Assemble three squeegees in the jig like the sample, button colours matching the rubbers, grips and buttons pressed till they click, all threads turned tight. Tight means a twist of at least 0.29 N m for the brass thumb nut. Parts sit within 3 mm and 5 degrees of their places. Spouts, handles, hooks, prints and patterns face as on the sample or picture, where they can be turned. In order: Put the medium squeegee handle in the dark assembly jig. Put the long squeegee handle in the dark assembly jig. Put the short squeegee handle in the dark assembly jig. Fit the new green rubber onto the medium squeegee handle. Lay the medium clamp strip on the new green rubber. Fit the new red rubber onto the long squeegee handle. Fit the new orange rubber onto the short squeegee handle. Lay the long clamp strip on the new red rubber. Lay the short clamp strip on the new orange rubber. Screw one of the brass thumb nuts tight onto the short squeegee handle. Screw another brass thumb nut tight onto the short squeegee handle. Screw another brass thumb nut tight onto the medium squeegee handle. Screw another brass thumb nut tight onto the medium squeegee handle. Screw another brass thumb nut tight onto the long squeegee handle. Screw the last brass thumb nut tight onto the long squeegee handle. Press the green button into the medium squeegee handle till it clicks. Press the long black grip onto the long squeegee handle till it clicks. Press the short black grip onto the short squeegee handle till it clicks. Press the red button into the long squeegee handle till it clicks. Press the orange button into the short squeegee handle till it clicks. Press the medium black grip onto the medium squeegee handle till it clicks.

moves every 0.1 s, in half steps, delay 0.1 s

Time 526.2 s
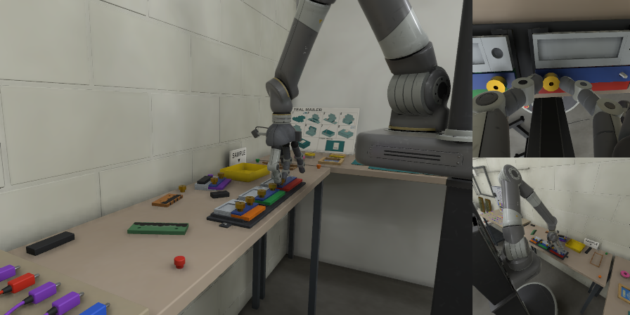C509 R539556504503600504561495579020t500477676i530612667m500520678r470611667e569410448

R500500500502612499500
R498500501502610499500e464552442
R500500504500610500500
R501500502500612500500
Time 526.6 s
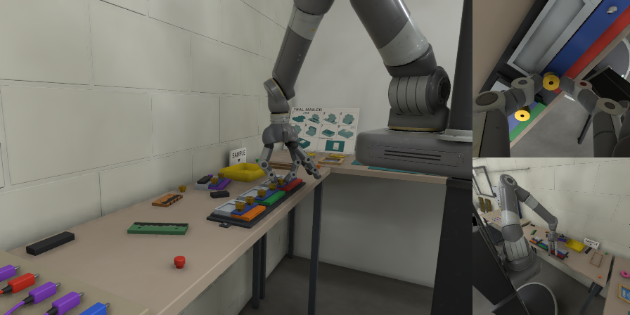C509 R539556504506600501600494505020t500477676i530612667m500520678r470611667e562419436

R503500501500612500500
R503500501500610500500
R502500503500592500500
R501500502500566500500
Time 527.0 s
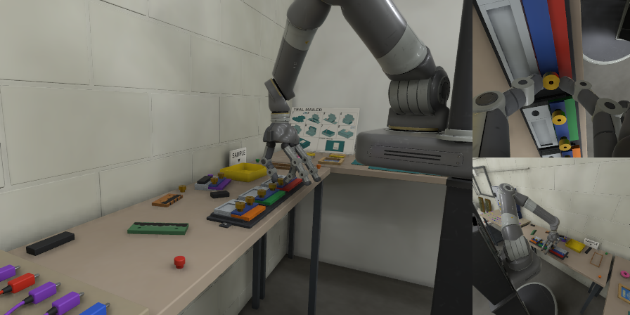C509 R539556504504600496570495429020t500477676i530612667m500520678r470611667e555431427

R500500500500536500500
R503502501500512500500
R503500501
hold
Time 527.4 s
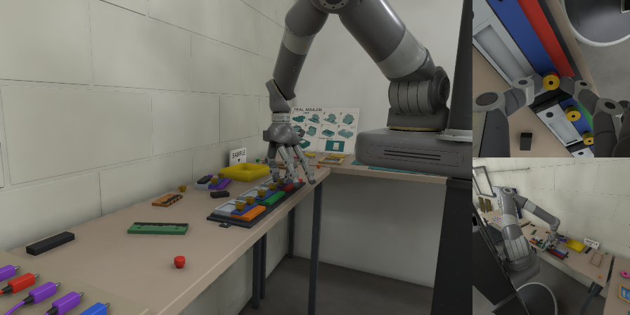C509 R539556504503600496551495414020t500477676i530612667m500521678r470611667e553436424

Ri500499501
R501500502500496500500t500501500i500499500m500498500
R501500502500492500500t500499500i500500499m500501500
R503500501500476500500t500498500i500501499m500502500
R502502499500456500500t500496500m500503500
